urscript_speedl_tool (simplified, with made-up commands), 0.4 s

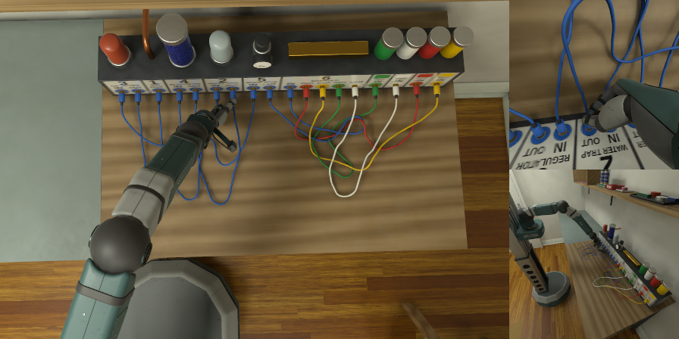R -57 1228 344, 58 36 73, -45 89 -7, 0, tips 19 38 124, 20 54 126, 6 45 70. Base. Camera 1276, 1 99 13, 100 -1 0

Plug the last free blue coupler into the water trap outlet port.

speedl(in_tool([0.027, 0.011, -0.023, 0.00, 0.00, 0.00]), a=5)
rq_move(255)
set_thumb([-0.005, -0.054, 0.013])
set_index([-0.009, 0.057, 0.014])
set_middle([-0.001, -0.001, 0.012])
set_base([0.002, 0.000, 0.005])
